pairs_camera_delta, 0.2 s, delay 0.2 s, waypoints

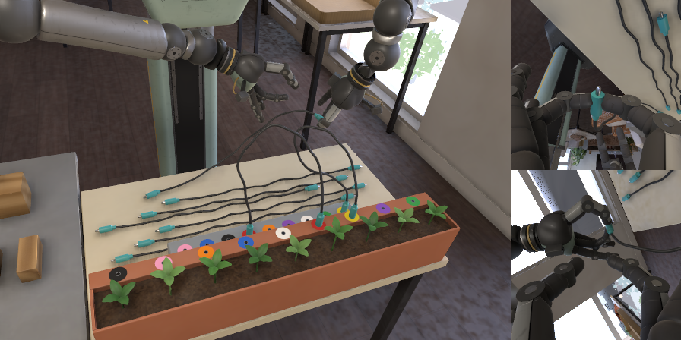R 78 -194 979, 86 33 38, -50 48 72, 27, tips 0 -23 145, 23 102 129, 0 21 147, -23 103 129. L 172 -126 1047, -45 55 70, -36 61 -71, 6, tips 0 14 128, 23 -78 144, 0 -10 130, -23 -78 145. Base. Camera 711, 7 -76 -64

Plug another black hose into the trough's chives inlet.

R: position x=+49 y=+20 z=+32 rotation rx=+0.2 ry=-0.1 rz=+0.4 grip=-1 thumb thumb_x=+0 thumb_y=+0 thumb_z=+0 index index_x=+0 index_y=-1 index_z=+1 middle middle_x=+0 middle_y=+0 middle_z=+0 ring ring_x=+0 ring_y=+0 ring_z=+0 | L: position x=+9 y=-17 z=-8 rotation rx=+0.2 ry=+2.6 rz=+8.3 grip=-6 thumb thumb_x=+0 thumb_y=-17 thumb_z=-11 index index_x=+0 index_y=+0 index_z=+0 middle middle_x=+0 middle_y=+27 middle_z=-20 ring ring_x=+0 ring_y=+0 ring_z=+0 | base forward=+0 left=+0 turn_left=+0.0
